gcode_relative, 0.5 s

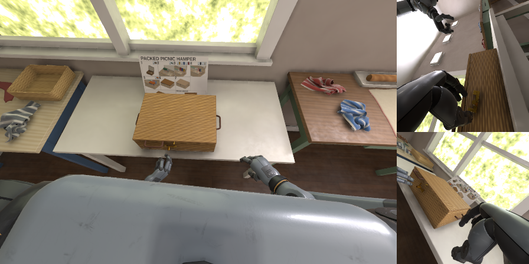R 288 -187 972, 29 17 -94, 81 49 34, 29, tips 17 15 123, 26 77 125, 6 44 75, -13 40 66. L 318 207 856, 97 11 -20, -20 82 -54, 32, tips 17 -23 123, 26 -71 125, 6 -71 125, -13 -40 67. Base. Head 6 63. Camera 113 6 1600, 45 5 -89, 10 -99 0

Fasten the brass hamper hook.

T1 G91 G1 X0.0 Y0.0 Z0.0 A0.0 B0.0 C0.0 S29.0
T2 G91 G1 X20.2 Y-11.6 Z-10.7 A14.0 B-3.4 C-5.4 S31.8
